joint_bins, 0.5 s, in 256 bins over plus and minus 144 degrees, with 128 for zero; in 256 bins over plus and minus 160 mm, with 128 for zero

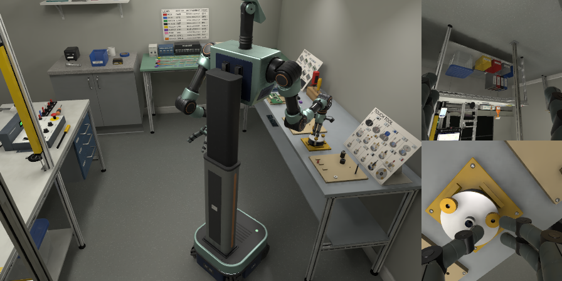R joints 18 2 81 2 -99 169, 518 -254 960, 1 0 -100, -98 -18 -1, 18, tips 0 -18 145, 12 17 145, -12 18 146. L joints -41 7 102 1 -111 84, -28 299 882, -76 10 -64, -14 -99 0, 126, tips 0 75 145, 12 -74 147, -12 -74 147. Torso joints 920. Base. Camera -1138 -912 1964, 60 59 -54, 69 -72 -1

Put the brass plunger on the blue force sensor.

128 128 129 128 127 128 48 128 126 129 128 129 128 128 130 129 128 128 128 128 128 128 255 128 128 128 128 128 128 128 128 128 128 128 128 128
